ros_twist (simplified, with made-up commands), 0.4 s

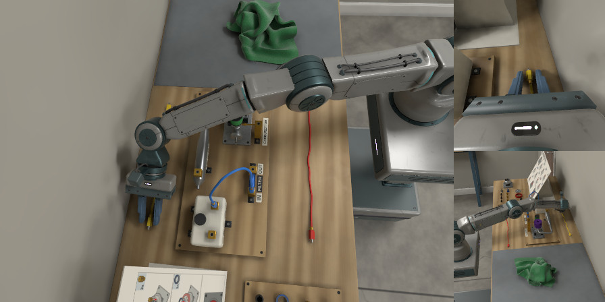R 776 382 14, 11 79 -61, 99 -8 7, 26. Camera 528 467 759, 8 -35 -93, -100 -7 -6

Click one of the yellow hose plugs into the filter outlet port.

twist: {linear: {x: 0.000, y: 0.002, z: 0.013}, angular: {x: 0.00, y: 0.00, z: 0.00}}
gripper: {position: 0.026}
